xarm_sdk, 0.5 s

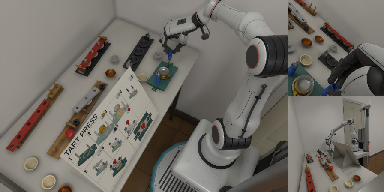R 472 -275 145, 4 4 -100, 94 33 5, 11, tips 21 51 176, 34 84 178, 9 83 178, -14 61 80, -31 59 72. Base. Camera 152 467 973, 29 -45 -84, -83 -56 2
arm.set_servo_cartesian([472.2, -274.6, 144.8, 177.3, -1.2, 109.4])
arm.set_gripper_position(69)
arm.move_thumb(21.5, 50.8, 176.0)
arm.move_index(33.5, 83.6, 178.3)
arm.move_middle(9.1, 82.9, 177.7)
arm.move_ring(-14.2, 60.8, 79.7)
arm.move_little(-31.1, 59.2, 72.4)
base.move(0.0, 0.0, 0.0)

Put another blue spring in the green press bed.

arm.set_servo_cartesian([472.1, -274.6, 85.8, 177.3, -1.1, 109.4])
arm.set_gripper_position(0)
arm.move_thumb(20.8, 56.4, 174.3)
arm.move_index(32.6, 80.6, 176.8)
arm.move_middle(9.0, 80.2, 175.7)
arm.move_ring(-14.3, 61.2, 79.4)
arm.move_little(-30.6, 59.1, 72.4)
base.move(-0.2, 0.1, 0.0)
